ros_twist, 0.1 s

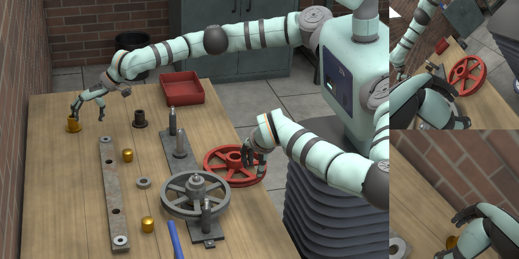R 762 -270 73, 15 0 -99, 99 -3 15, 57, tips 13 5 104, 17 74 106, 4 74 105. L 374 141 122, 0 0 -100, -19 98 0, 39, tips 13 -14 104, 18 -65 105, 3 -64 105. Base. Camera 761 1247 970, -18 -83 -53, -98 21 0

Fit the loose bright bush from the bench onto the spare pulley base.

right_twist: {linear: {x: -0.006, y: 0.008, z: 0.007}, angular: {x: 0.00, y: 0.00, z: 0.00}}
right_gripper: {position: 0.057}
right_thumb: {thumb_x: 0.000, thumb_y: 0.000, thumb_z: 0.000}
right_index: {index_x: 0.000, index_y: 0.000, index_z: 0.000}
right_middle: {middle_x: 0.000, middle_y: 0.000, middle_z: 0.000}
left_twist: {linear: {x: -0.005, y: 0.008, z: 0.001}, angular: {x: 0.00, y: 0.00, z: 0.00}}
left_gripper: {position: 0.039}
left_thumb: {thumb_x: 0.000, thumb_y: 0.000, thumb_z: 0.000}
left_index: {index_x: 0.000, index_y: 0.000, index_z: 0.000}
left_middle: {middle_x: 0.000, middle_y: 0.000, middle_z: 0.000}
cmd_vel: {linear: {x: 0.017, y: -0.018}, angular: {z: 0.00}}
